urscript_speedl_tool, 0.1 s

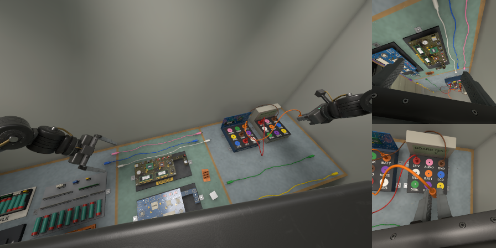R 586 531 445, -4 87 48, 83 -24 50, 12. L -341 561 249, 57 82 8, 21 -24 95, 110. Base. Head -9 53. Camera 765, 0 80 60, 100 0 0

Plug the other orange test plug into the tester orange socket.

speedl(in_tool([0.073, 0.016, 0.160, 0.22, 0.74, 0.51]), a=5) # right
rq_move(254) # right
speedl(in_tool([0.000, 0.000, 0.000, 0.00, 0.00, 0.00]), a=5) # left
rq_move(0) # left
set_base([0.000, 0.000, 0.00])
set_head([0.00, 0.00])
